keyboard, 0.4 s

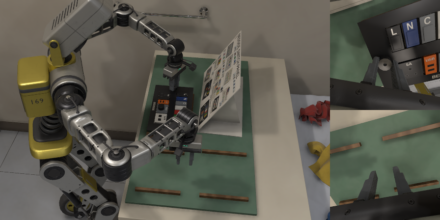R 82 1180 1025, 0 100 0, -99 0 11, 34. L 53 1223 1510, 0 100 0, -59 0 -80, 26. Base. Camera 1311, 1 67 74, 100 -1 0

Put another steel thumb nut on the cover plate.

L> z12
